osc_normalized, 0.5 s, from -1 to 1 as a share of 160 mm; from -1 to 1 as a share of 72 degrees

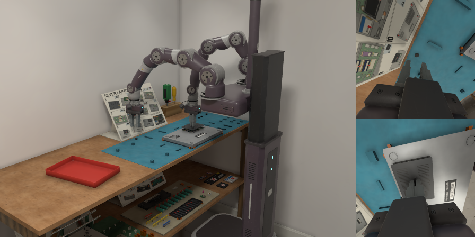R 355 -65 54, -1 -1 -100, -100 1 1, 5. L 555 237 90, 1 0 -100, -97 -25 -1, 28. Base. Camera -928 1764 785, 58 -76 -30, -80 -61 0

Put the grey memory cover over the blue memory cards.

[0.005, -0.003, -0.040, 0.000, 0.000, 0.000, 1.00, 0.000, 0.000, 0.000, 0.000, 0.000, 0.000, 0.40, 0.000, 0.000, 0.000]
